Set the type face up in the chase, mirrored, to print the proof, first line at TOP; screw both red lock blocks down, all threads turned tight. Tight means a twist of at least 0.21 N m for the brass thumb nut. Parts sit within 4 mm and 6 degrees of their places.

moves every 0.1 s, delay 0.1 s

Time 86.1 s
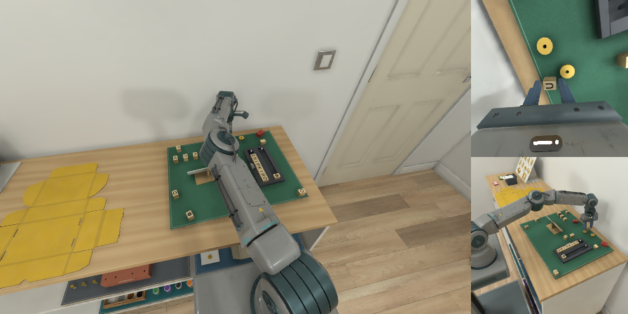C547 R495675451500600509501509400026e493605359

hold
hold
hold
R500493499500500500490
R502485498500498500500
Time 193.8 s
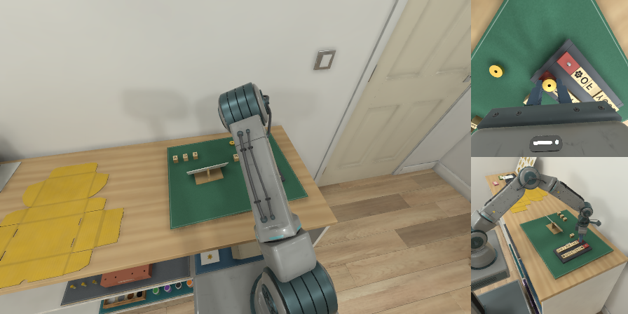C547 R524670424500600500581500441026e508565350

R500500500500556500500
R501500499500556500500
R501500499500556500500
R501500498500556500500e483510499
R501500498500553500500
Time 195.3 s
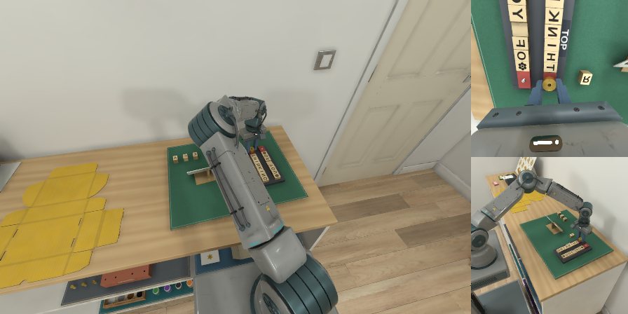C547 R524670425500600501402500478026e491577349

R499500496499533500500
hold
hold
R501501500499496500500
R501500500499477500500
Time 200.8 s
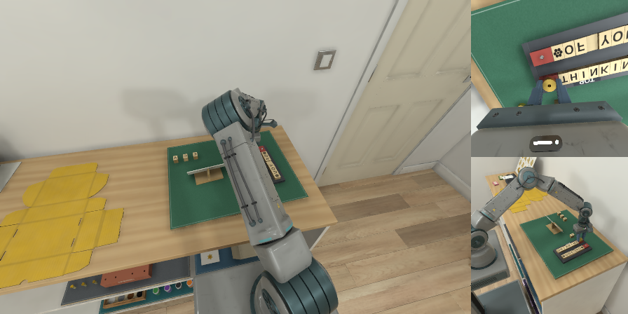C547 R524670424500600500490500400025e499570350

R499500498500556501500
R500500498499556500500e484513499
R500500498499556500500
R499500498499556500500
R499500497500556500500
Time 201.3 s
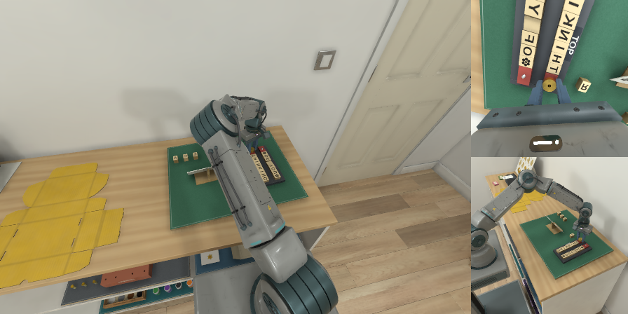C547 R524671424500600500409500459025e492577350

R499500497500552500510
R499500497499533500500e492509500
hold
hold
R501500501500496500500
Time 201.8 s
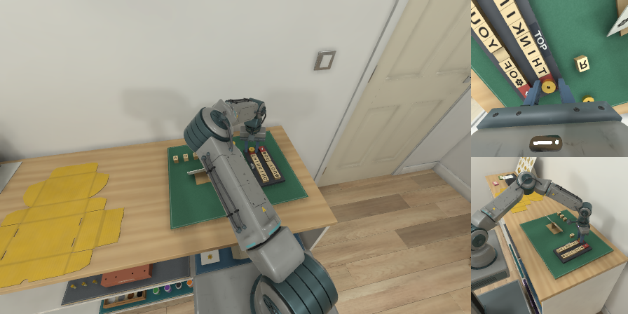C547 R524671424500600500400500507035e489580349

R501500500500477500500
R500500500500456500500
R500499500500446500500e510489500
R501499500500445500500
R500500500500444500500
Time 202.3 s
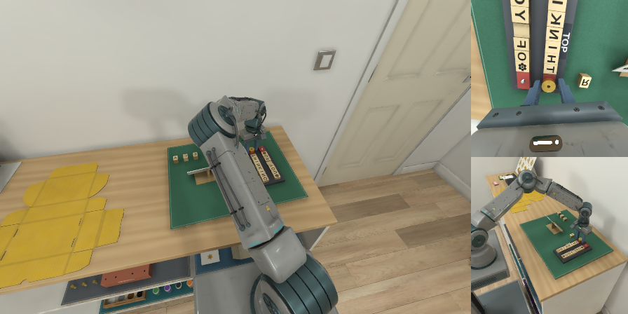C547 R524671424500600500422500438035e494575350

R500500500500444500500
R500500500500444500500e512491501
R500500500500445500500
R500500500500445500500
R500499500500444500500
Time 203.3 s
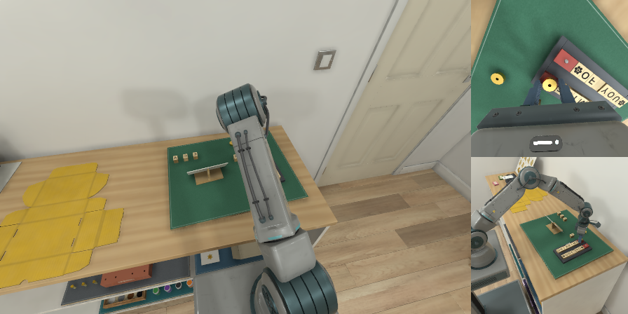C547 R524671424500600500593500463035e510565350

R500500500500444500500
R501499500500445499500
R500499500500445499500
R499500500500444500500
R501500500500444500500
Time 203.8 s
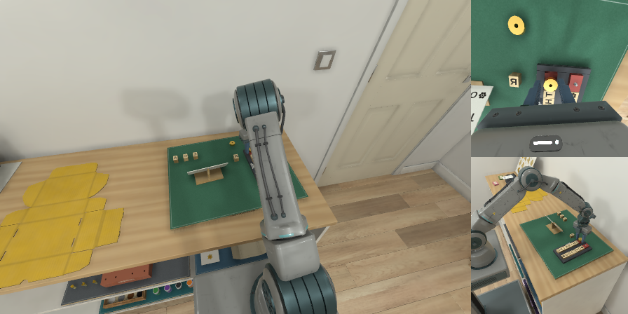C547 R524670424500600500579500561035e520562351

R501500500500445500500e515498501
R500500500500445500500
R500500500500444499500
R501500500500444499500
R500500500499445500500
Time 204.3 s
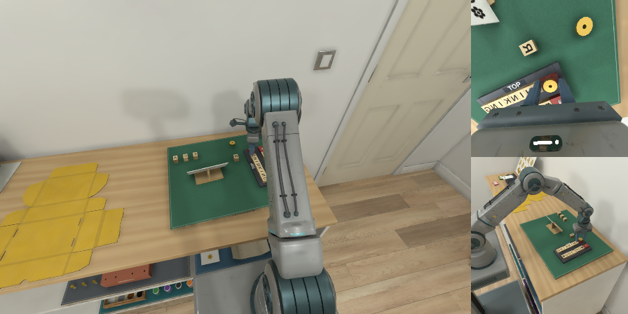C547 R524670424500600500487500599035e529561351

R500500500499449500500
R500500500500468500500
R500500500500488500500
R499500500
hold
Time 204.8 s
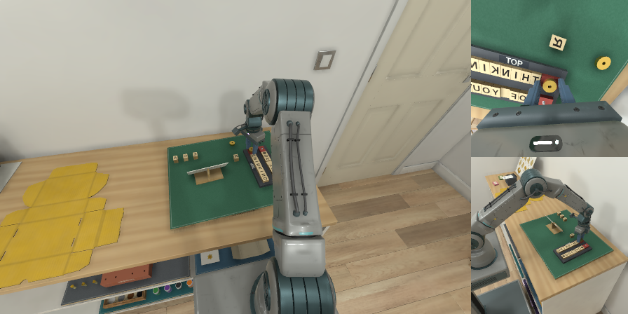C547 R524670424500600500441500581035e534561352

R500500499500504500488
R500500500500523500500
R500500500501544500500
R500500499501554500500
R501500499500556501500e479500498
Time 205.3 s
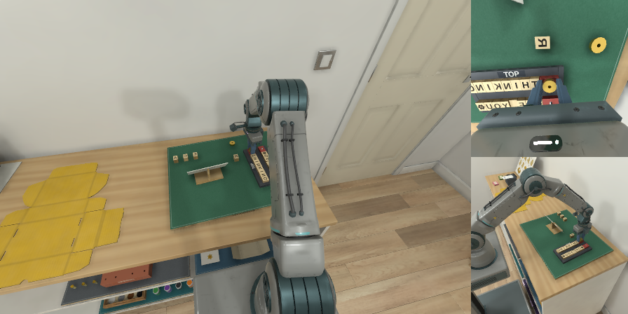C547 R524671424500600501491499600027e529561351

R501500499500556501495
R501500498499556500500
R500500498499556500500
R500500498500554500500
R499500499500541500500
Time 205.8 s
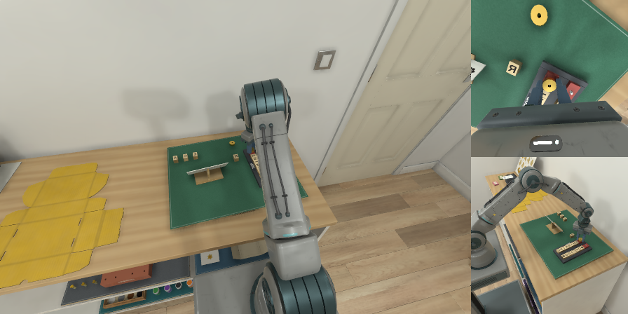C547 R524671424500600500581500559025e519562351

R498500499500526500500
R498500499499520500500
R498500499499519500500
R498500499500518500500
R499500499500520500500
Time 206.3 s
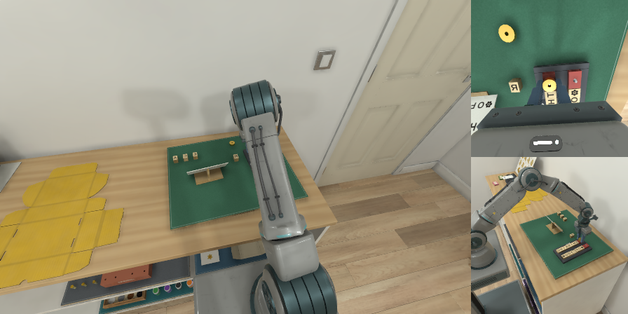C547 R524671424500600500598500521025e515563351

R499500499500534500500
R499500499500545501500
R498500499500539501500
R498500499500526500500
R498500499500519500500e490503499
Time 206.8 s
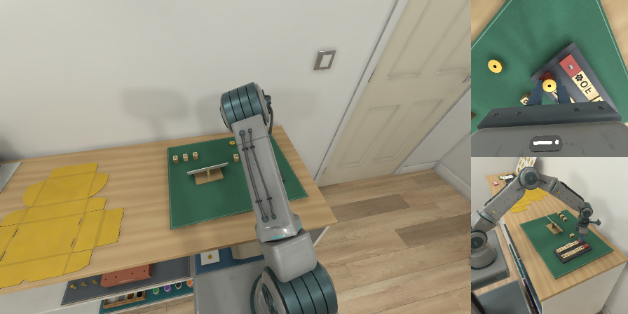C547 R524671424500600500592500460025e510565350

R498500499500519501500
R498500499500519501500
R499500499500521500500
R499500499499534500500
R500500500500498500500
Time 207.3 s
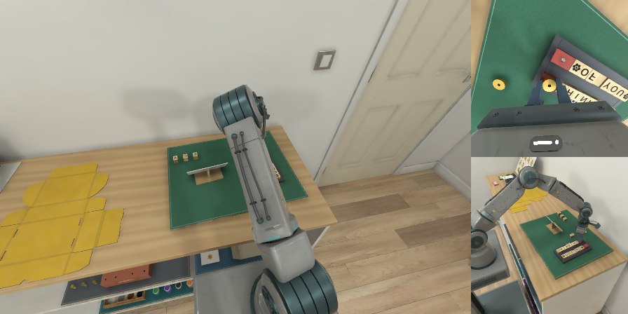C547 R524671424500600500566500425027e506567350

hold
hold
hold
hold
R500500501500499500490
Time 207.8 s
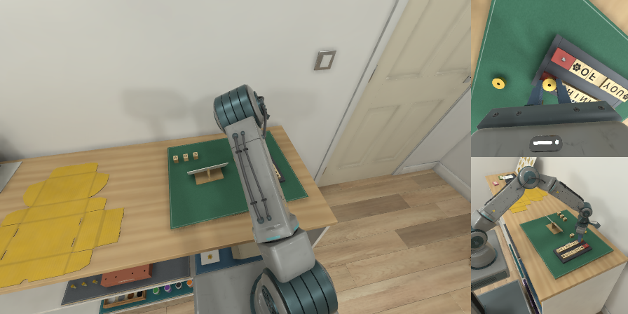C547 R524671424500600500577500436025e507566350

R501500501500500500500
R501500501500503500500
R501500501500506500500
R501500501500505500500
hold
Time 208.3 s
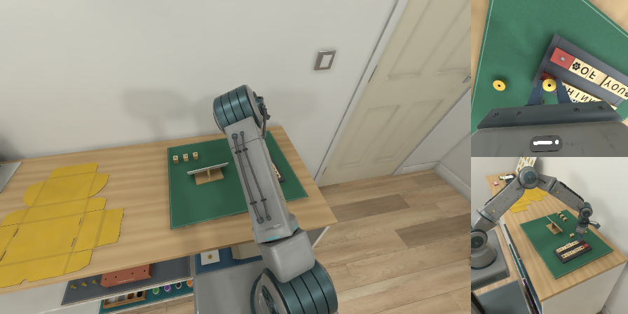C547 R524671424500600500574500432025e507566350

hold
R501500500500501500513
hold
hold
hold
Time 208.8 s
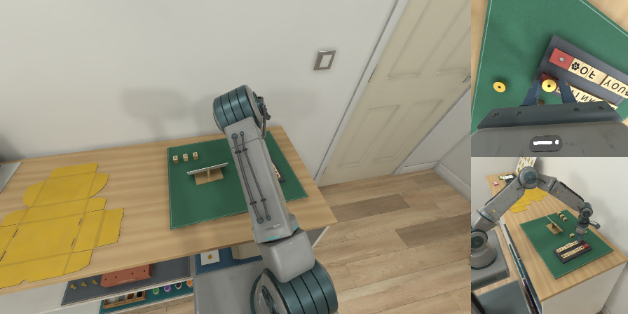C547 R524671424500600500573500431038e507566350

R500497500
R500492500
R498487502500495500500
R495485504500487500500
R491489507500476500500
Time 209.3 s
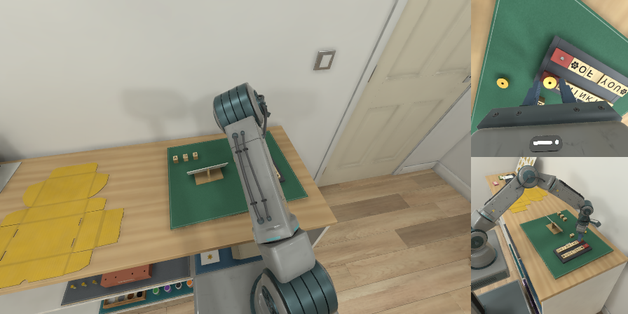C547 R523666425500600500579500438038e508564349

R486494511500464500500
R483498514500456500500
R481500516500451500500e504510508
R480500516500448500500
R479501516500447500500
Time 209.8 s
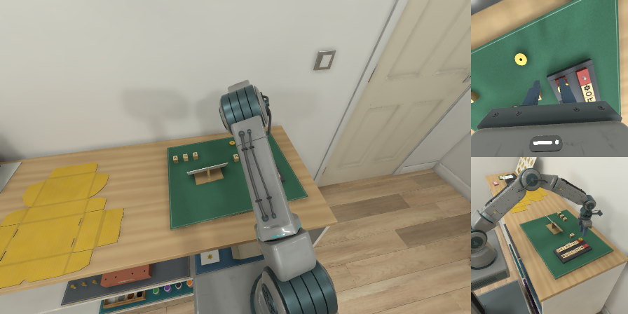C547 R514665432500600500599500516038e511568353

R479500516500447500500
R480500516500447500500
R481503515500451500500
R483510513500456500500
R486514511500465500500
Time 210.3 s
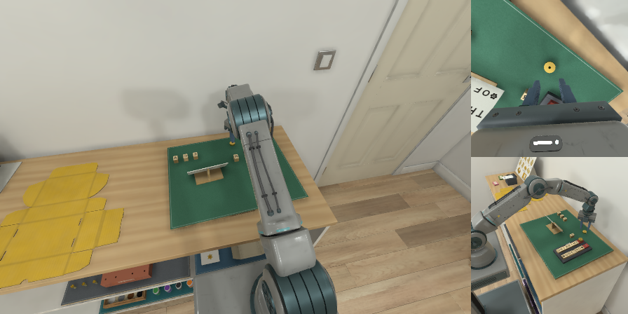C547 R503667440500600499546501589038e514577358

R491513507501477500500
R495509504501488500500
R498504501500495500500
hold
hold
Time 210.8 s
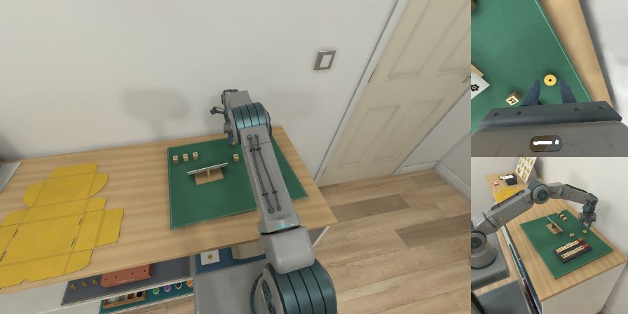C547 R501671442500600500524500597038e514582361

hold
hold
R500506501
R500512502
R500515501
R500512500
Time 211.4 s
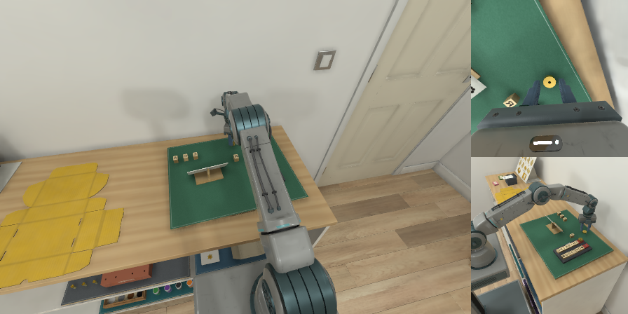C547 R501675443500600500525500597038e514584361

R500507500
R500504500500500500480
hold
R500500500
hold
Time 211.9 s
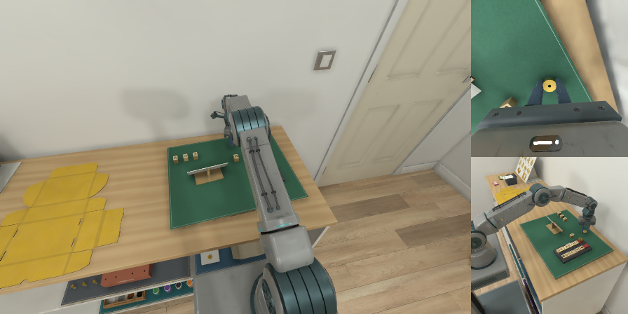C547 R500677443500600500525500597025e514585362

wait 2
R500493500500500500490
R501485499500498500500
R505475497500492500500
R511469495500485500500
R519474493500475500500
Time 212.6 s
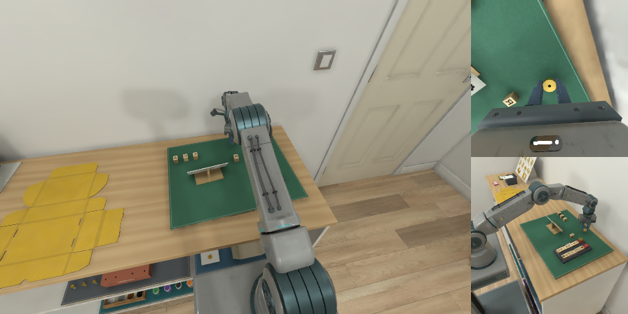C547 R502669442500600500516500599025e516579360

R525485490500465500500
R530494488500458500500e521479493
R532498487499455500500
R532499486499454500500
R532500487500454500500
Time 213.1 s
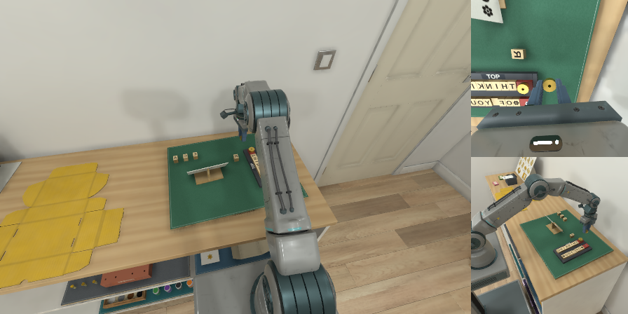C547 R517663436500600500448500585025e528568356

R532499487500454500500
R531500487500455500500
R528503488500459500500
R525507489500465500500
R517509493500475500500e523501499
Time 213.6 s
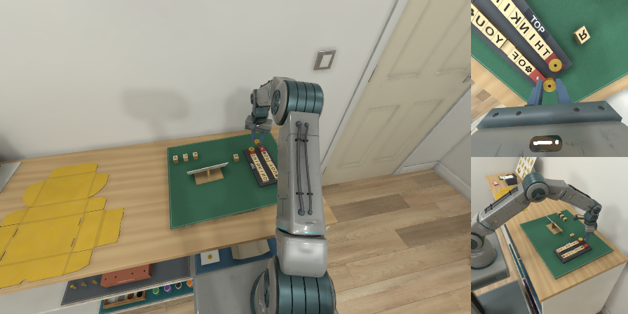C547 R533664429500600500402500521025e543562352

R510509496500484500500e520504501
R505506498500492500500e511504501
Re504502500
hold
hold
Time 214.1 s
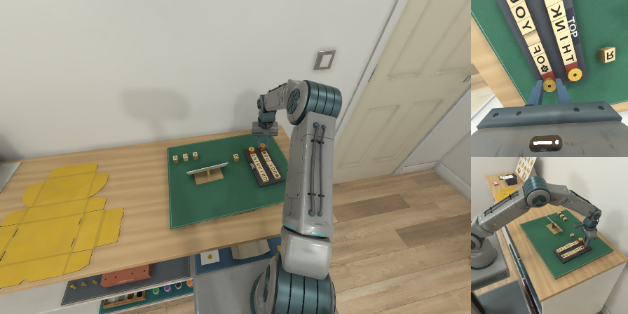C547 R537667428500600500400500500025e549563352

hold
R500499500
Re504501501
R500501500
R501503500e506503501
R500504500e507504501
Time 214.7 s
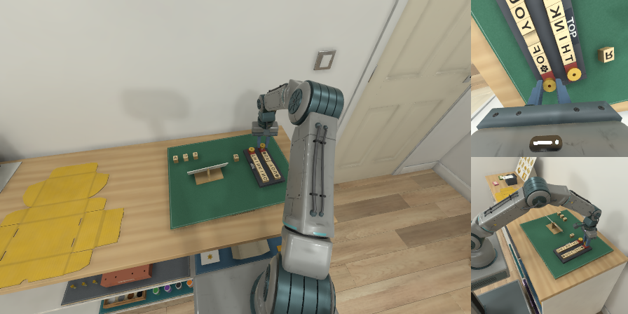C547 R537668428500600500400500501025e551564353

R500504500e507504501
R500503500e506504501
R500503500e505503501
R500502500e503502501
Re501501501
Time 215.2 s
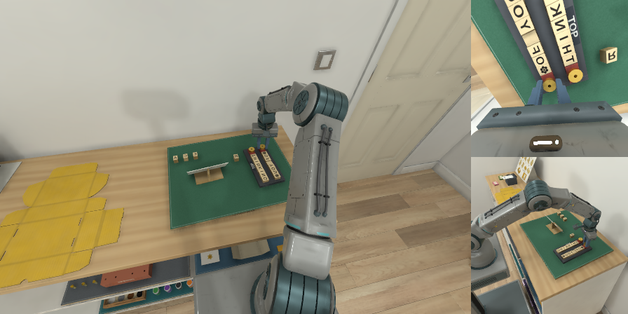C547 R537669428500600500400500501025e554566353

hold
hold
R500501499500524500508
R500500499500548500500
R500500498500557500500
R500500498500557500500
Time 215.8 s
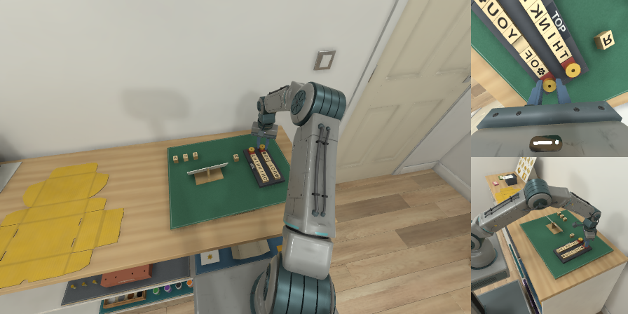C547 R537669428499600500410499544025e549564353

R500500498499557500500
R501500498499558500500
R501500498499558500500
R501500498499558500500
R501500498499557500500
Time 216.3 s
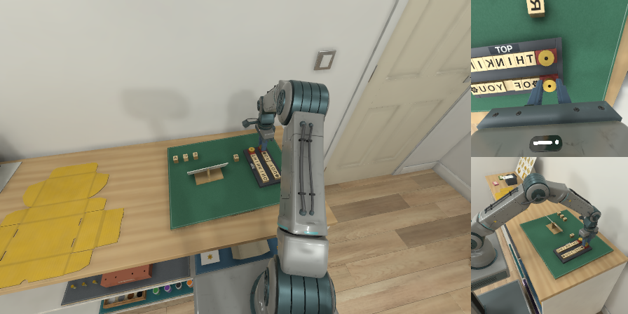C547 R537669428499600501496499600026e540563353

R501500497499557500500
R501500497499558500500
R501500497499558500500
R501500496499558500500
R500500496499558500500
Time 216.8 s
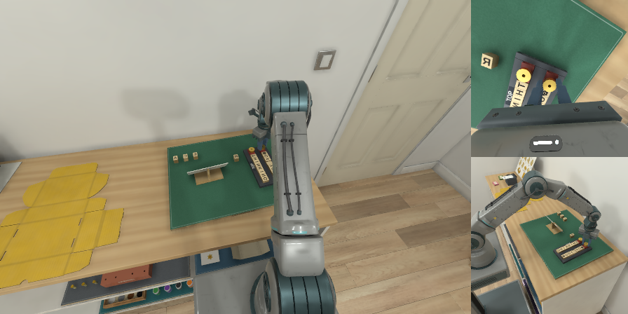C547 R537669428500600501586500552026e531563353

R500500497499558500500
R500500497499557500500e478504500
R500500497500557500500
R500500497500558500500
R500500497499558501500
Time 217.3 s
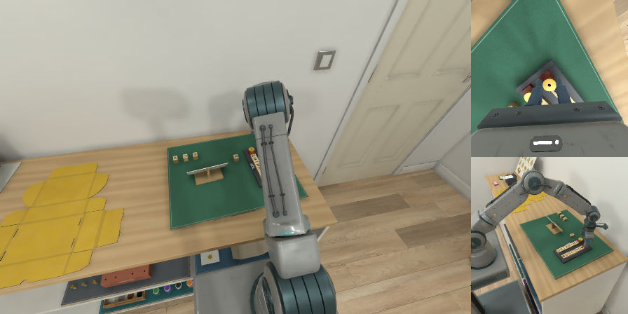C547 R537669428500600501586500450026e520565353

R500500497499558501500
R500500497499558500500
R500500497499557500500
R500500497499557500500
R500500497499558501500
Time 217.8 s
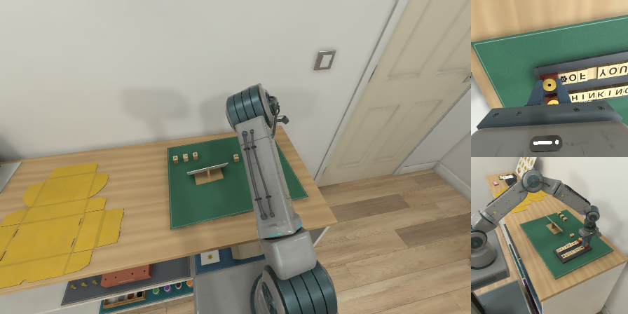C547 R537669428500600501497501400026e512569353

R500500497499558501500e483512501
R500500497499558500500
R500500497499558500500
R500500496499558500500
R500500496499557500500
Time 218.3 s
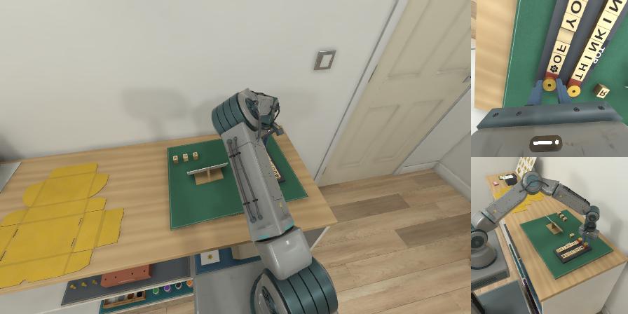C547 R537669428500600501411500455026e504575354

R500500497499553500510
R500500497499534500500
hold
R500500500500502500500
R500500500500496500500
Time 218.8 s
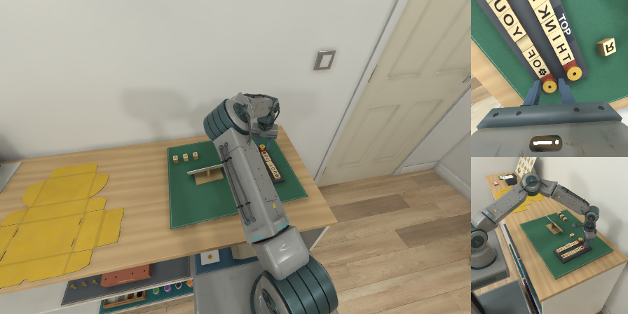C547 R537669427500600500401500516036e501577354

R500500500500477500500
R500500500500456500500e507494500
R500500501500446500500
R500499500500444500500
R500499500500444500500
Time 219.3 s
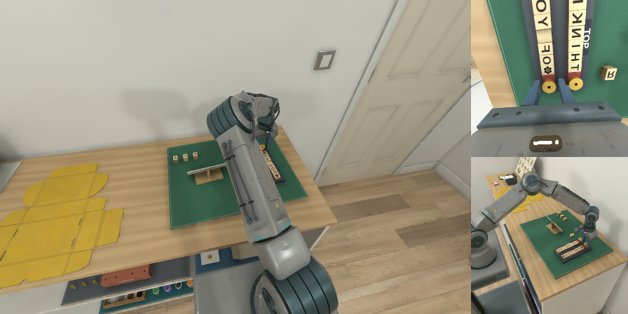C547 R537669427500600500412500453036e505573354

R500500500500444500500
R500500500500445500500
R500499500500445500500
R500499500500444500500
R500500500500444500500
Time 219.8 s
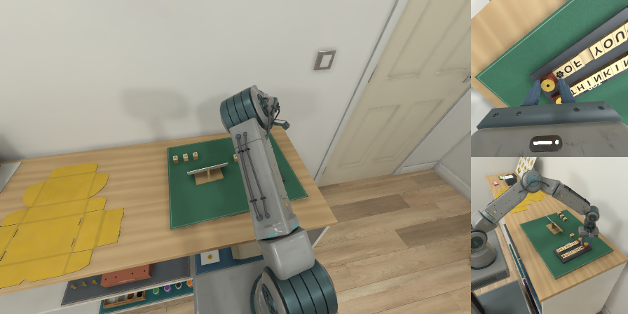C547 R537669427500600500496500400036e513568354

R501500500500445500500e513494499
R500500500500445500500
R499500500500444500500
R500500500500444500500
R501500500500444500500
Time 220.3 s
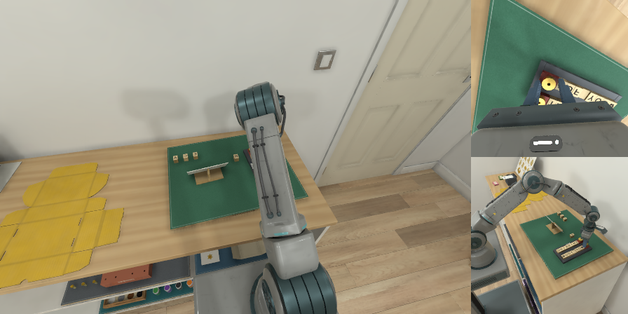C547 R537669427500600500584500446036e522565353

R500499500500445500500
R500500500500445499500
R500500500500444499500
R500500500500444500500
R500500500500445500500
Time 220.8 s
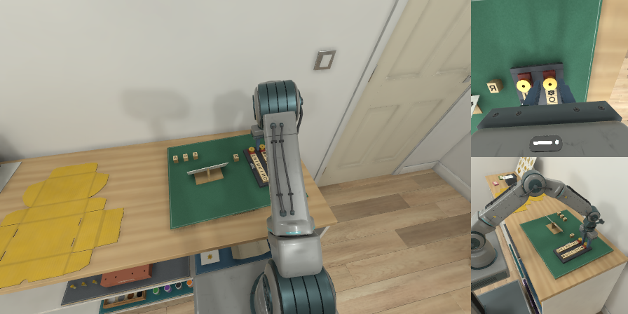C547 R537669427500600500589500546036e531563353

R500500500500445500500
R500500500500444500500
R500499500500444500500
R500500500499445499500e513501500
R500500500500445499500
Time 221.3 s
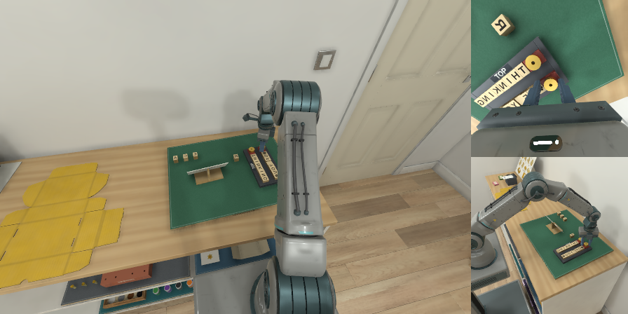C547 R537669428500600500505500600036e541563353

R500500500500448500500
R501500499500467500500
hold
hold
hold
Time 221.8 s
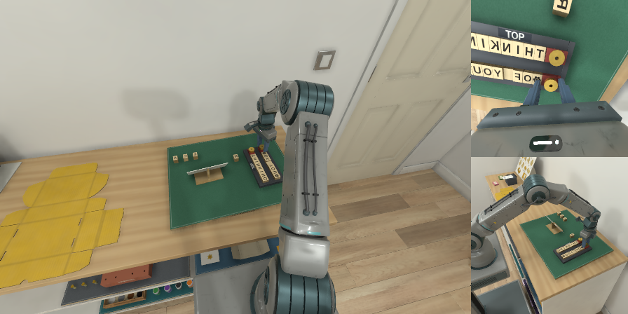C547 R537669427500600500448500585036e545563353

R500500500500523500488
R500500500500546501500
R500500500500555501500
R500500498500556500500
R500500498499557500500
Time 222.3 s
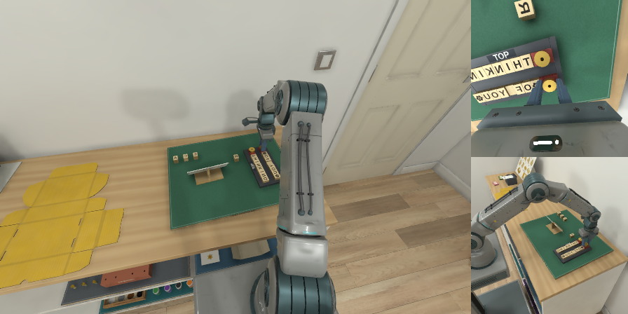C547 R537669428499600501509499600027e539563353

R500500498499557500495
R500500497500557500500
R500500497500556500500e479501500
R500500497499556501500
R500500497499556501500
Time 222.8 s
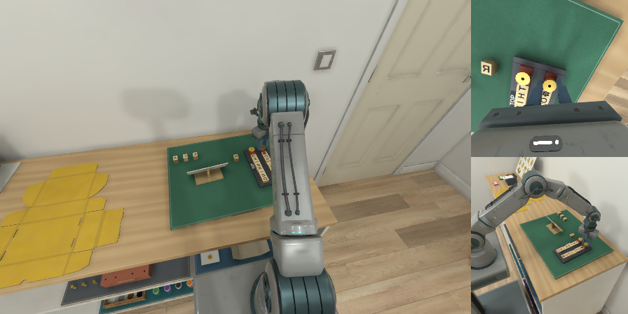C547 R537669428500600501591499542027e529563353

R500500497499556501500
R499500497499557500500
R499500498499557500500
R500500499500556500500
R500500500500555500500
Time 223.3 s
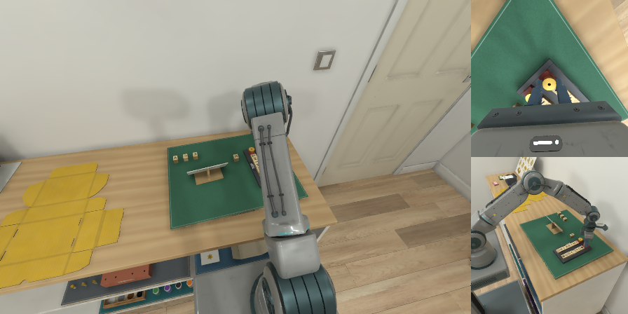C547 R537669428500600500582500442026e520565353

R501500499500556500500
R501500499500556500500e481508500
R501500499500556500500
R501500498500556500500
R501500498500556500500
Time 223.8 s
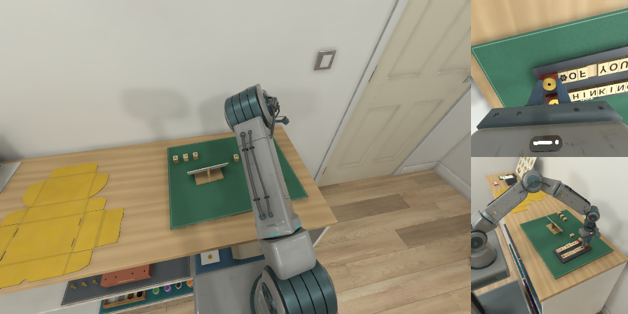C547 R537669428500600500492500400025e511570354

R501500497500556500500
R501500497499553500500
R501500496499540500500
R501500496499527500500
R500500496499520500500
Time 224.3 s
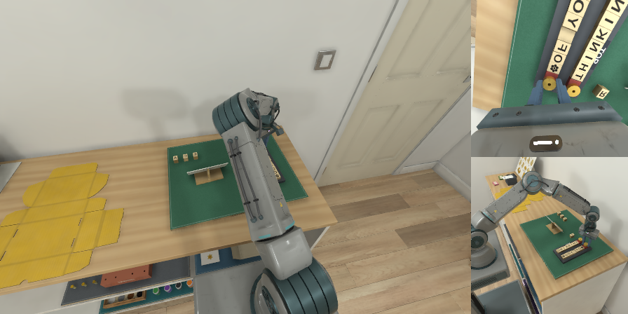C547 R537670428500600501418500443026e505573354

R500500496499518500500
R500500496499518500500
R500500496498521500500e492507500
R500500496498534500500
R500500496499544500510
